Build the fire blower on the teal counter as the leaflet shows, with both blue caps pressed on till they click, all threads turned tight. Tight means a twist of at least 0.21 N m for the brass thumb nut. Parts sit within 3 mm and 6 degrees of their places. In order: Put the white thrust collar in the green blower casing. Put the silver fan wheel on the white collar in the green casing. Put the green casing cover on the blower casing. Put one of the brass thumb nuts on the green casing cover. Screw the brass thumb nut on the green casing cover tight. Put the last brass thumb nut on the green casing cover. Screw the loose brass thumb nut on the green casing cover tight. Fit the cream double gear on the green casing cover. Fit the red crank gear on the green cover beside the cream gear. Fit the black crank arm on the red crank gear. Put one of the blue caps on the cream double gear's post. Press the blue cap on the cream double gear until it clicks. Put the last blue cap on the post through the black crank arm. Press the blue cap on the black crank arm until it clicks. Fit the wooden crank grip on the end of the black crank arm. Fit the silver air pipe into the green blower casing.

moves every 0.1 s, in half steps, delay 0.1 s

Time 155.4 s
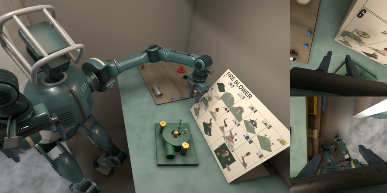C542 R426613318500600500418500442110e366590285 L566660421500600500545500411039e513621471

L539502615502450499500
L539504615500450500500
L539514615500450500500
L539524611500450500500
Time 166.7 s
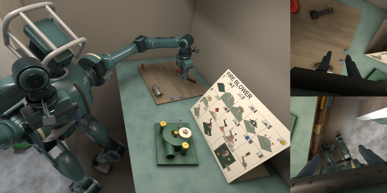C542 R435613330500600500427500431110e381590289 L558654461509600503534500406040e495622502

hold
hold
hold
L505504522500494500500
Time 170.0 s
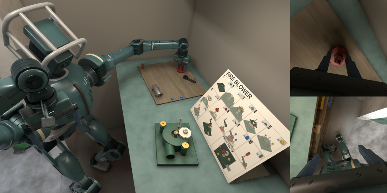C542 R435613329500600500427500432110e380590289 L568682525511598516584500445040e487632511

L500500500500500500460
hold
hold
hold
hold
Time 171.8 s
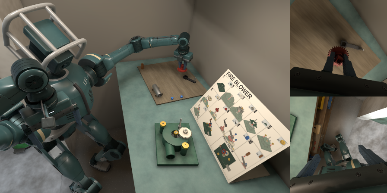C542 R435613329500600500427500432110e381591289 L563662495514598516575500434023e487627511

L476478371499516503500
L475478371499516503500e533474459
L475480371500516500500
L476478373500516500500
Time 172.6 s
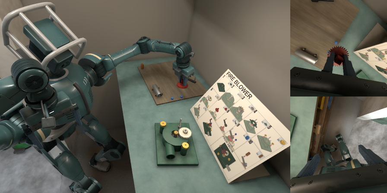C542 R435613330500600500427500432110e380590289 L553652440516598511557500418023e501619491

L476478373500516500500e525472413
L476478373498518501500e521476406
L478478374498518501500e515478402
L478478374500516500500e509480394
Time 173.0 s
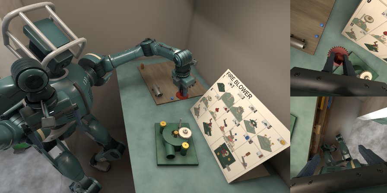C542 R435613330500600500427500432110e380590289 L548648413517598510547500412023e507613472

L476480375499516498500e502480394
L478488388499514498500
L482498408500512500500
L490518445500508500500
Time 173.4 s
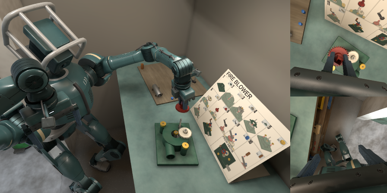C542 R435613329500600500427500432110e380590289 L544643387518598507536500407023e507609450

L496532479
L501526497
L501510502498500501500
hold
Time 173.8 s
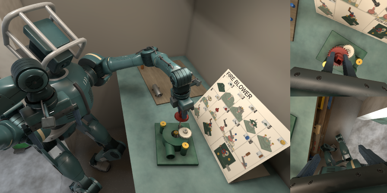C542 R435613330500600500427500432110e380590289 L542648379519598507533500406023e507611444

hold
L499502498
L498506496498498501500
L499510498
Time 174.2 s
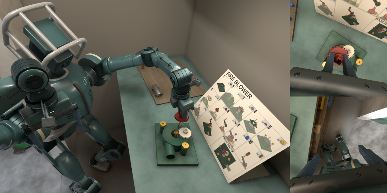C542 R435613330500600500427500432110e380590289 L542648379518598506533500406023e508612445

L500512500
L500514500
L500514500
L500510500
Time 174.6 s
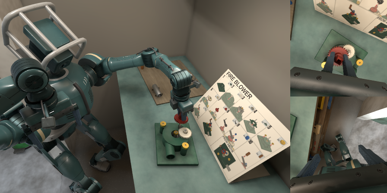C542 R435613330500600500427500432110e380590289 L542651379518598506534499406023e508613445

hold
hold
hold
L500510500
L500522500
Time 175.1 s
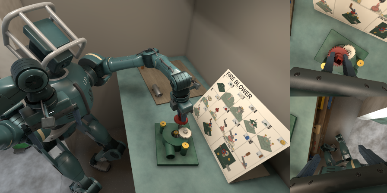C542 R435613329500600500427500432110e380590289 L542652379518598506534499406023e508614445

L500532500
L500534500e503508505
L500530500
L500522500
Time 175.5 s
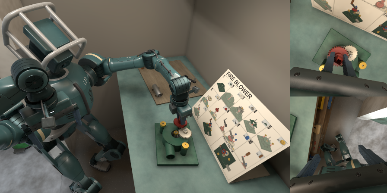C542 R435613330500600500427500432110e380590289 L542658379518598506534499406023e509616446

L500516500
L500512500
L500508500
L500508500
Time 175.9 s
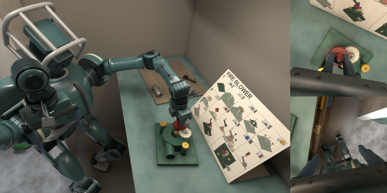C542 R435613330500600500427500432110e380590289 L542662379518598506534499406023e509617447

hold
hold
hold
L500502500498500501519
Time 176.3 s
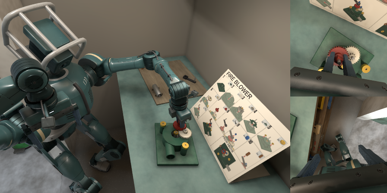C542 R435613330500600500427500432110e380590289 L542663379518598506533499406023e510618447

hold
L500502500500500500500
hold
hold
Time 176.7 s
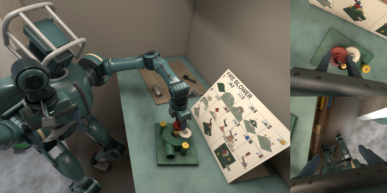C542 R435613330500600500427500432110e380590289 L542663379518598505533499406042e510618447

hold
L500488500
L500466500
L500446500
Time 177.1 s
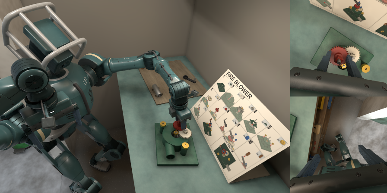C542 R435613330500600500427500432110e380590289 L542662379518598505534499406042e509618447

L500438500
L505438513500494500500
L510442542498482501500
L518462574496466502500e500482552
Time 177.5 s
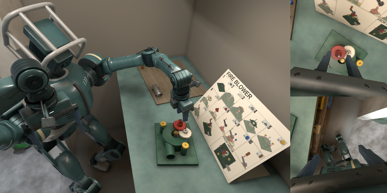C542 R435613329500600500427500432110e380590289 L543649381518598506536499407042e508613446

L526492604497450504500e502498578
L530514620497442504500e503514589
L531522626496440505500e498518593
L530520624496442505500e492518590
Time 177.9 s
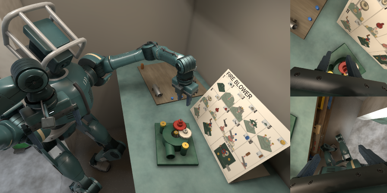C542 R435613330500600500427500432110e380590289 L548647403513599509567497426042e508612461

L529518622496440505500e486518583
L529520622497440504500e485522575
L530520624497440504500e482520570
L531520621495442503500e478518567
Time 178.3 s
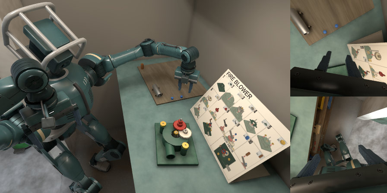C542 R435613329500600500427500432110e380590289 L554652430506599509593498462042e506616479

L531518621494442501500e477516561
L531518621496442500500e475516556
L531518621496442500500
L532520620496442500500
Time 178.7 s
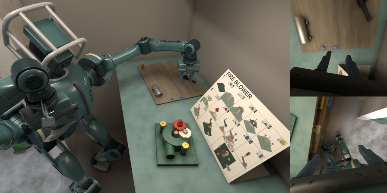C542 R435613330500600500427500432110e380590289 L560656456502600507600498505042e501620492

L532520620496440500500
L532520620495440498500
L532518619495442498500
L531520612495446498500
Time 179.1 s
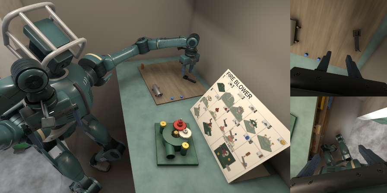C542 R435613330500600500427500432110e380590289 L567660482500600503588499547042e497623499

L528522598496452500500
L521526572497464499500e506498490
L512532537499482498500
L505528513501494497500
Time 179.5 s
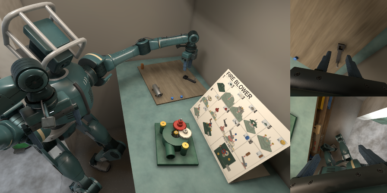C542 R435613330500600500427500432110e380590289 L571665500500600500569501572042e498624498

hold
hold
L501500497
hold
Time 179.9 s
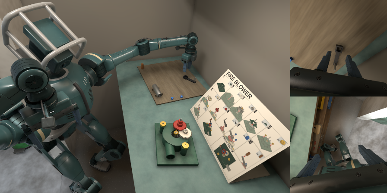C542 R435613329500600500427500432110e380590289 L571668501500600500569500573042e497625499

L502510499
L504526500501498502500
L504538500
L502542499
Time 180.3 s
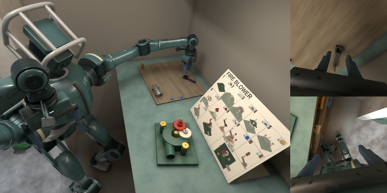C542 R435613330500600500427500432110e380590289 L572672501500600500568500573042e498626499

L500540500
L500538500
L502536499
L500534500
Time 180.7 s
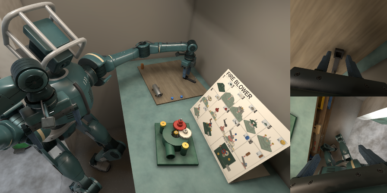C542 R435613330500600500427500432110e380590289 L572680501500600501568500573042e498630500

L500526500
hold
hold
hold
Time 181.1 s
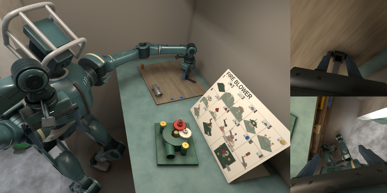C542 R435613330500600500427500432110e380590289 L572684501500600500568500573042e497632500

hold
L500500500500500500460
L500500500500500500460
L500500500500500500461
hold
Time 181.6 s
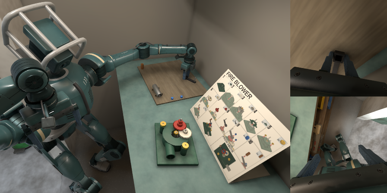C542 R435613330500600500427500432110e380590289 L572684501500600500568500573027e497632500

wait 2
L500498500
L499484498500498500500
L497470490500494500500
L490468467500482500500
